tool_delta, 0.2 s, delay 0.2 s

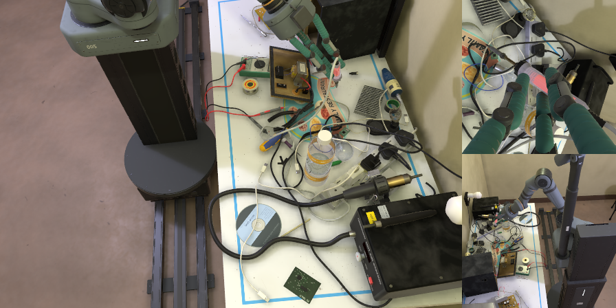R 182 659 628, 62 74 -28, 78 -62 7, 24. Base. Camera 1671, -8 85 52, 100 9 0

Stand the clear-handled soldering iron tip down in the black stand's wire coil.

R525542547475482480476
